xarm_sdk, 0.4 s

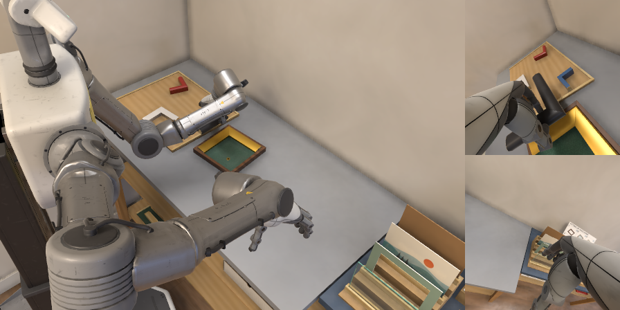R 428 -420 377, 0 0 -100, 100 0 0, 104, tips 9 -10 133, 25 112 135, 6 113 135, -11 113 131. L 590 303 106, 7 -16 -98, 34 -92 18, 12, tips 16 -31 123, 18 -71 123, 7 -48 68, -11 -47 60. Base. Camera 80 -916 1194, 31 65 -69, 91 -42 1
right.set_servo_cartesian([428.1, -420.2, 376.9, -179.9, 0.0, 90.0])
right.set_gripper_position(850)
right.move_thumb(8.8, -10.0, 133.1)
right.move_index(24.9, 112.3, 134.9)
right.move_middle(6.5, 112.7, 135.3)
right.move_ring(-11.4, 113.1, 131.3)
left.set_servo_cartesian([590.0, 303.4, 105.6, 169.8, -0.3, 20.4])
left.set_gripper_position(100)
left.move_thumb(16.5, -31.2, 122.5)
left.move_index(17.7, -71.0, 123.4)
left.move_middle(6.9, -48.2, 68.0)
left.move_ring(-10.9, -46.8, 60.1)
base.move(0.0, 0.0, 0.0)

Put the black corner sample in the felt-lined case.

right.set_servo_cartesian([428.1, -420.2, 376.8, -179.9, 0.0, 90.0])
right.move_index(24.9, 112.2, 134.9)
right.move_middle(6.5, 112.7, 135.4)
left.set_servo_cartesian([626.5, 208.0, 94.9, 169.2, -0.5, 22.1])
left.set_gripper_position(0)
left.move_thumb(17.5, -47.1, 117.0)
left.move_index(20.2, -55.1, 116.4)
left.move_middle(6.9, -47.5, 68.5)
left.move_ring(-11.6, -46.2, 59.9)
base.move(0.0, 0.1, 0.0)
